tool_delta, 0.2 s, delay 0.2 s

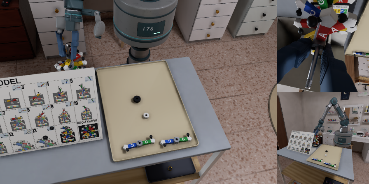R -206 768 728, -5 78 -63, 100 0 -7, 22. Base. Camera 962, 6 80 59, 100 -8 0

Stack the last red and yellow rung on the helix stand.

R500500501500500500510 B500500500
